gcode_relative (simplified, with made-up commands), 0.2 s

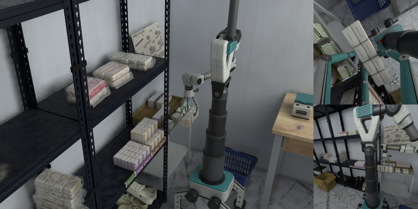R 258 -122 815, -5 1 -100, -50 87 3, 65, tips 0 -37 200, 37 22 200, -32 19 200. Base. Camera -554 1922 2117, 41 -77 -49, -88 -47 0

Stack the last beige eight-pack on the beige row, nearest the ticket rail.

G91 G1 X0.1 Y54.0 Z0.1 A0.0 B0.0 C0.0 S50.3
